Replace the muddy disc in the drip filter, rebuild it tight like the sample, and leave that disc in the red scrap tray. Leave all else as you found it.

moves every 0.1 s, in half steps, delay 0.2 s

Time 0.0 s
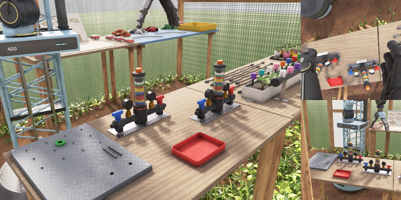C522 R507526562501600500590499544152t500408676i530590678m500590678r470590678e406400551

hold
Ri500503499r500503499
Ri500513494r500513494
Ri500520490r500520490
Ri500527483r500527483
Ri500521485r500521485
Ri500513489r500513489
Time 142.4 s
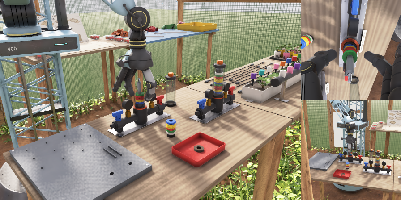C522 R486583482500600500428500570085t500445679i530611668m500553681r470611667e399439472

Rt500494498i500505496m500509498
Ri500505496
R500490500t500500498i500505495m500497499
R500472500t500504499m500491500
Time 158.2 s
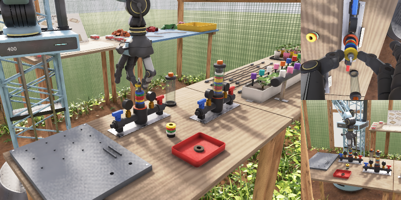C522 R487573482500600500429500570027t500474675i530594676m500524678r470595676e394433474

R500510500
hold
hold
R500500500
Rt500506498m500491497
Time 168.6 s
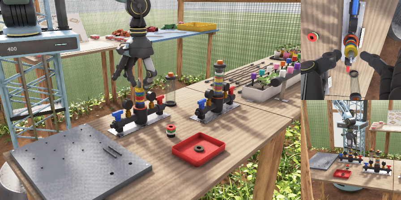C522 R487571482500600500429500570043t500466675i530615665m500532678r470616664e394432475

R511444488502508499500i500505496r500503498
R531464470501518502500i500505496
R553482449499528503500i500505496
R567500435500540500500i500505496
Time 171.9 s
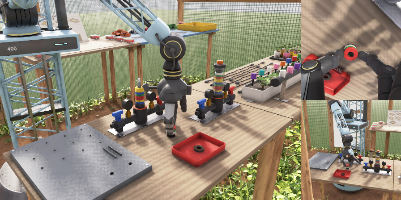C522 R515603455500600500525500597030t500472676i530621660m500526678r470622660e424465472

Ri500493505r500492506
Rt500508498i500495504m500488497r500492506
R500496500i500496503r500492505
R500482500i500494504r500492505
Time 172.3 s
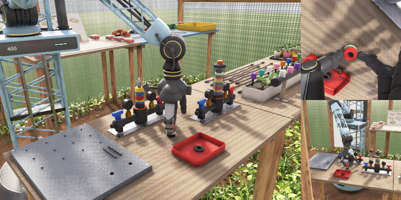C522 R515603455500600500525500597028t500473675i530613667m500524677r470614666e424465472

R498466501500498500500i500497502m500488496r500493504
R497440502500490500500r500493504
R493420504500482500500i500498501r500494503
R493406507500472500500r500495503
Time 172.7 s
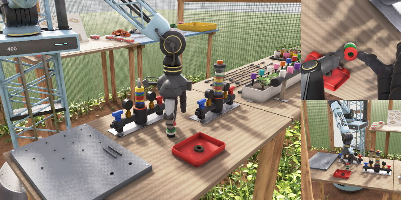C522 R515598455500600500523500597028t500473675i530608670m500524678r470605672e423462473

R489402509500464500500i500497501r500496502
R486402512501460502500i500497502r500496502
R484404515501458502500i500496502r500498501e458454501
R480412520501458502500i500495502r500498500e453456502
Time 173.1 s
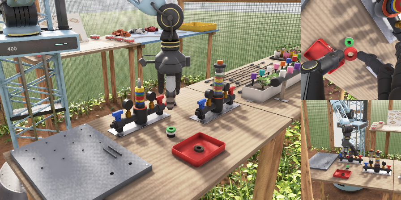C522 R513578456501600500500500600028t500473675i530604672m500524678r470598675e416451474

R472424526501458502500i500498501
R460450541501458502500i500497501r500498500
R447476551501458502500i500496502
R437494561503458501500
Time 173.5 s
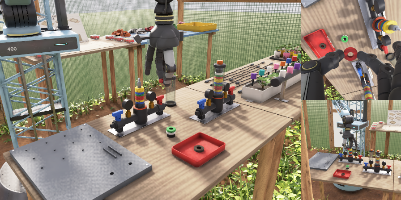C522 R508560462500600499468501595027t500473675i530601674m500524678r470595676e406440475

R431500567502458499500i500497501
R433504563500462500500
R444506553501468502500
R464512536501478502500
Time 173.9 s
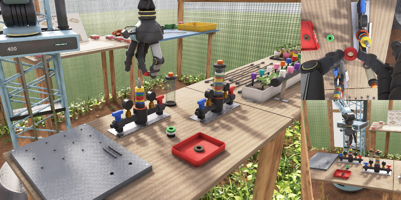C522 R494558475501600499440501580027t500473675i530596676m500524678r470594676e395430477

R480514518503488501500
R493508507503494501500
R498504501
R500500500
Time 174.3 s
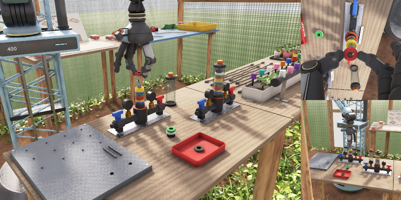C522 R487560482501600500429501570027t500473675i530595676m500524678r470594676e390427478

hold
R500502500
R500510500
R500520500
R500526500
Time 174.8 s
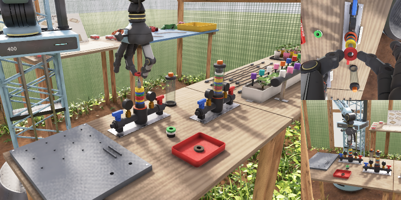C522 R487561482500600500428500570027t500473675i530595676m500524678r470594676e390427478

R498528501
R500524500
R500518500
R500520500e506514491
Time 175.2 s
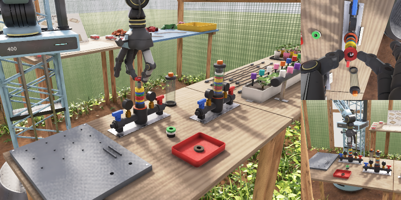C522 R487565482500600500428500570027t500473675i530595676m500524678r470594676e392430476

R500526500e510516489
R500524500e510514493
R500514500e508508497
R500506500e504504499
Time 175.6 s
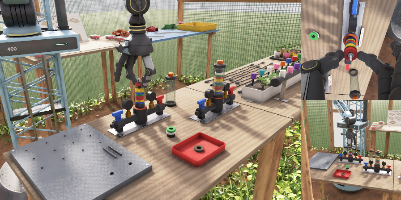C522 R487571482500600500428500570027t500473676i530595676m500524677r470594676e394432475

Re502502499
hold
hold
hold
hold
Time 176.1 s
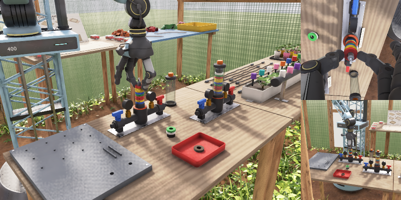C522 R487573482500600500428500570028t500473676i530594676m500524677r470594676e395433474

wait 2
Ri500499500
Rt500503499m500495498
Rt500499500i500501500m500500501
Ri500501500m500501500
Rt500499500
Rt500499500m500500499
Rt500498500i500502499m500502500r500502499
Rt500495500m500504500
Rt500496500m500504500
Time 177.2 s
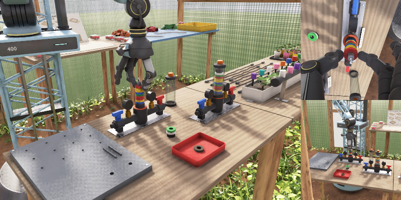C522 R487573482500600500428500570031t500471676i530596676m500526677r470594676e395433474

Ri500513493r500513494
Ri500519489r500520489
R499490498t500497500i500519488m500503500
R499474498i500515489r500515489
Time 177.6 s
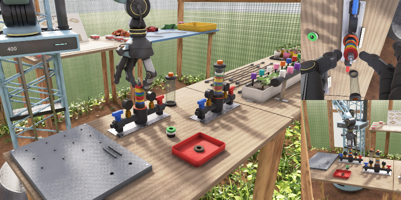C522 R487573482500600500428500570039t500467676i530604672m500530677r470603672e395433474

R500456500t500498500i500510492r500511492
R500442500
R505440497500504500500i500503497r500503497
R515446486500508500500r500501499
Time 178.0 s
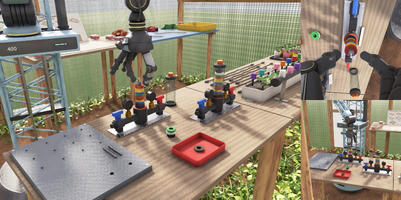C522 R487566482501600500428500570044t500465676i530622659m500532678r470623659e393431476

R532464469501518502500r500503497
R551484447501530502500r500505496
R567500435498538501500
R572510431498544501500r500502498
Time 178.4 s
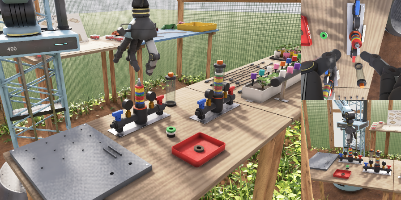C522 R492556477500600500436500577044t500465676i530624657m500532678r470622660e391427478

R567522435499548498500
R559538440499548498500
R544560454497548499500
R531584470497548499500
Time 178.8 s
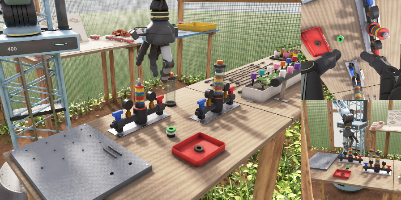C522 R507559462500600501466499594044t500465676i530624657m500532678r470624657e403437476

R521598481497548499500e542554491
R515604486497548499500
R510602489496542498500
R507598493498534497500
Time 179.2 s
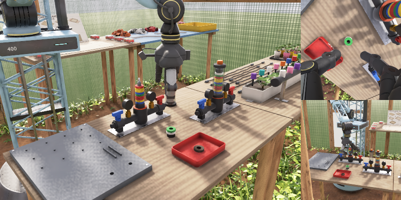C522 R513578456499600501502499600044t500465676i530624657m500532678r470624657e414449474

R504586495499522498500
R502578496499510498500
R500560500499504498500
R499538498
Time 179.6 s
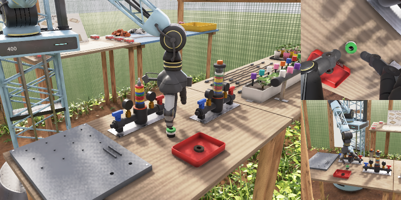C522 R515596454499600500523500597044t500465676i530624657m500532678r470624657e422461473

R500520500
hold
R498500501
hold
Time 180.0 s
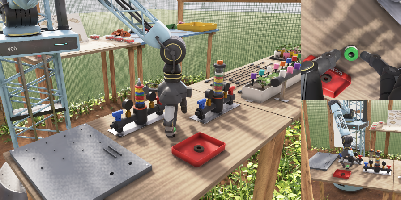C522 R515606454500600500525500597044t500465676i530624657m500532678r470624657e425466472

hold
R500500500
Rt500502500m500499500
Rt500505500m500495500
Rt500509500m500492500
Rt500505500m500496500
Rt500505500m500496500
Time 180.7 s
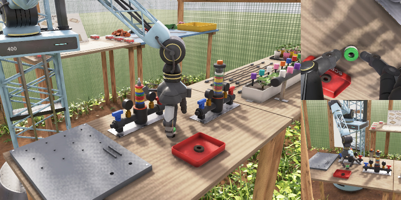C522 R515606454500600500525500597041t500466676i530624657m500531678r470624657e425466472

Rt500501500m500500501
Rt500503499i500499501m500496499r500499501
Rt500506498i500495505m500491497r500494505
Rt500508498i500493506m500487496r500493506
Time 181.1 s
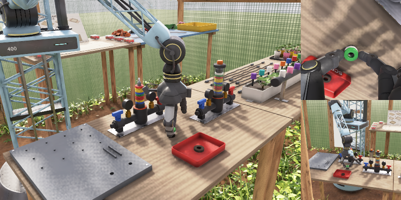C522 R515606454500600500525500597030t500472676i530624657m500526678r470624657e425466472

Ri500492506r500492506
R500494500t500508498i500492506r500492506
R500480500i500492506r500492506
R498462501500496500500i500492505r500492505
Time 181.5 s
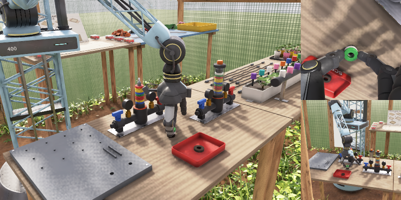C522 R515606454500600500525500597027t500474675i530617663m500524677r470618663e425466472

R497436502500488500500i500492505r500492505
R496416505500482500500i500492505r500492505
R493402507501472502500i500492505r500492505
R490398511501464502500i500492504r500492504
